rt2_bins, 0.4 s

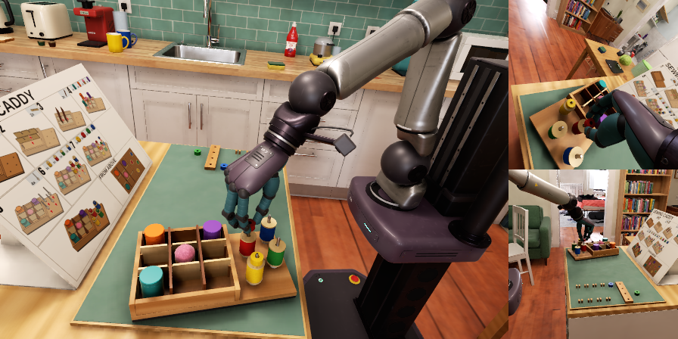R 486 234 963, 0 0 -100, 85 52 0, 13, tips 15 32 124, 24 59 126, 6 61 125, -10 43 56, -22 42 50. Base. Camera 551 626 1310, -13 -84 -52, -99 10 10

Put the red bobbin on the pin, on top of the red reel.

0 128 128 124 128 128 128 255 128 128 128 128 128 128 128 128 128 128 128 128 128 128 128 128 128 128
